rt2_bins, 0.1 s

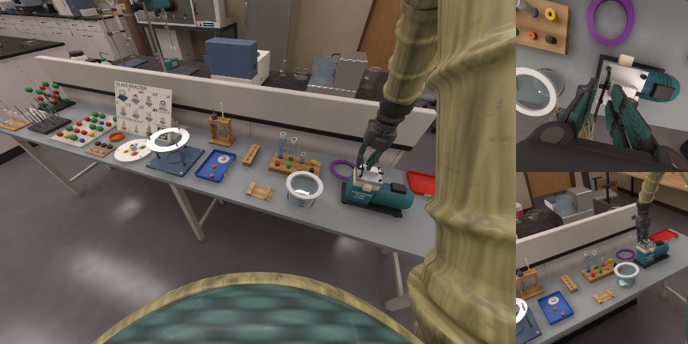R 651 -404 216, 0 0 -100, -39 -92 0, 24. Base. Head 0 46. Camera 131 0 695, 70 0 -72, 0 -100 0

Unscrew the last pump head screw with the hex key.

0 128 128 126 128 128 128 200 128 128 128 128 128
